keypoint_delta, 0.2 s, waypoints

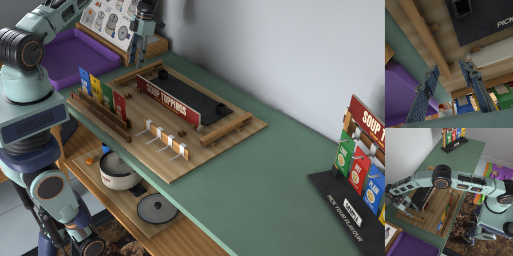R -235 946 1750, -23 95 -20, 58 -3 -82, 50. Base. Camera 1050, 0 59 80, 100 0 0

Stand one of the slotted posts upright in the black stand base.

R497511524496500498508504506 B500500500
